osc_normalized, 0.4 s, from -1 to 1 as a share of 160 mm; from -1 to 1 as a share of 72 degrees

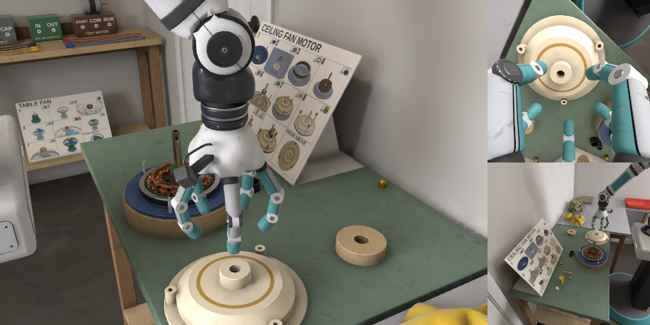R 414 -125 133, 0 1 -100, 28 96 1, 88, tips 0 -59 147, 48 -16 147, 29 40 147, -28 39 147, -49 -16 147. Base. Camera 197 -640 511, 38 80 -46, 90 -43 -1

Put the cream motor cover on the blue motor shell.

[-0.005, -0.099, -0.044, 0.000, 0.000, 0.002, 0.14, 0.000, 0.080, 0.000, -0.024, 0.007, 0.001, -0.008, -0.010, 0.001, 0.008, -0.010, 0.001, 0.032, 0.006, 0.001, 0.000, 0.000, 0.000]
